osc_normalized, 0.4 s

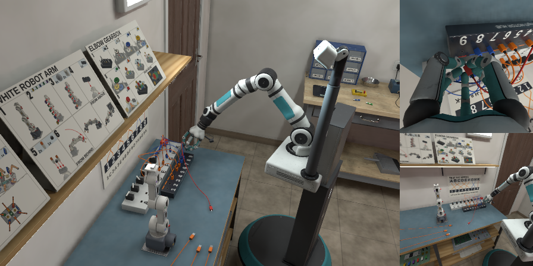R 666 203 97, 30 46 -84, 45 70 55, 22, tips 0 -19 144, 14 -5 144, 13 13 145, -14 13 145, -16 -5 144. Base. Camera -298 1647 1289, 44 -72 -53, -84 -55 5

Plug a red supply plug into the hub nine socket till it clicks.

[0.006, -0.002, -0.063, 0.010, -0.002, -0.015, 0.92, 0.000, 0.007, 0.000, 0.000, 0.000, 0.000, 0.000, 0.000, 0.000, 0.000, 0.000, 0.000, 0.006, 0.000, -0.003, 0.000, 0.000, 0.000]
